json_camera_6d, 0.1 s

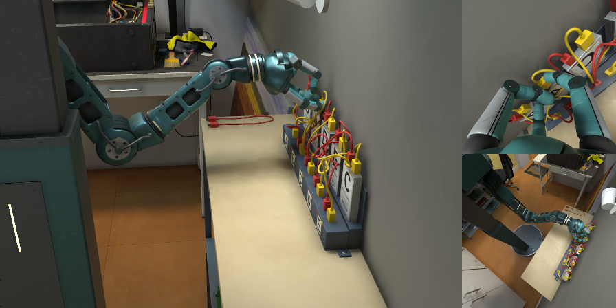R 204 -127 1281, 85 45 27, -52 81 29, 18, tips 0 16 118, 16 9 152, -14 8 150. Base. Camera 688, 0 -88 -48
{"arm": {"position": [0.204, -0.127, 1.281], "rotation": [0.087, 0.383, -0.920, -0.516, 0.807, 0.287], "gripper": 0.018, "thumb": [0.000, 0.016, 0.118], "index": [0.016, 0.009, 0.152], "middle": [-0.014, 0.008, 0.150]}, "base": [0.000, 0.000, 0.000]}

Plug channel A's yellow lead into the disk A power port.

{"arm": {"position": [0.205, -0.122, 1.282], "rotation": [0.087, 0.471, -0.878, -0.523, 0.772, 0.362], "gripper": 0.003, "thumb": [0.001, 0.016, 0.118], "index": [-0.006, -0.004, 0.138], "middle": [0.006, -0.004, 0.136]}, "base": [0.000, 0.000, 0.000]}
